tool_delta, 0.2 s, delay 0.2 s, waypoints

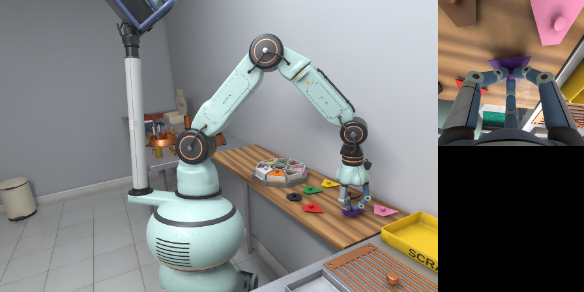R 383 482 788, 1 100 -1, 9 -1 -100, 10, tips 0 -13 145, 11 6 144, -11 6 144. Camera 512, -3 29 96, 100 9 0

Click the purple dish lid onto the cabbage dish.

R453400471500500440490t500509495i488493493m512493493
